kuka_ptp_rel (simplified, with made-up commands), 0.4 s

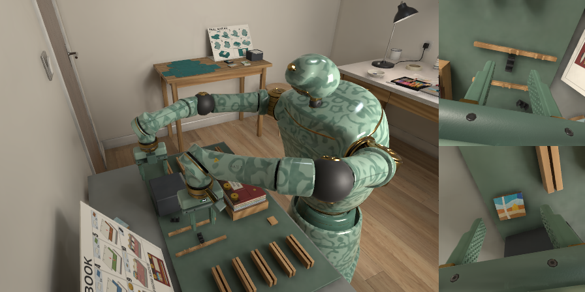R joints 114 24 -87 56 129 -116 -13, 706 -211 60, 0 1 -100, -100 10 0, 72. L joints 136 21 -113 76 146 -100 -12, 640 129 110, 0 0 -100, 100 -3 0, 44. Torso joints 114. Base. Camera 799 627 699, -33 -77 -54, -91 41 -2

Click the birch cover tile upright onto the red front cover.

R: PTP_REL {A1 -1.53, A2 0.38, A3 0.28, A4 0.76, A5 -2.28, A6 2.09, A7 -0.81}
R: GRIP(54.4)
L: PTP_REL {A1 -0.04, A2 -0.05, A3 0.00, A4 -0.10, A5 0.01, A6 -0.03, A7 -0.03}
